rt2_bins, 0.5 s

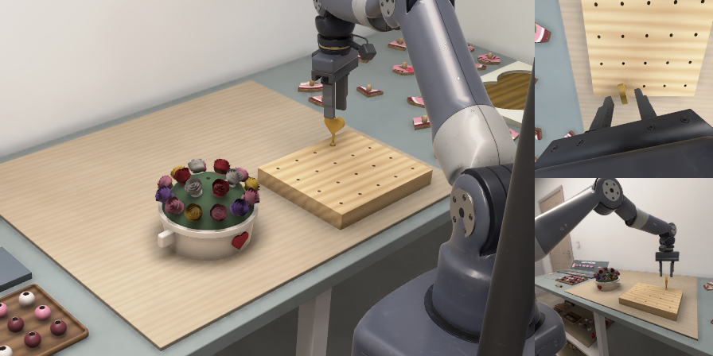R 614 -273 127, -8 -2 -100, -28 96 1, 40. Base. Camera -461 935 881, 63 -60 -50, -68 -74 3

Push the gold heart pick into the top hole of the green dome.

0 128 127 101 128 128 127 162 128 128 128
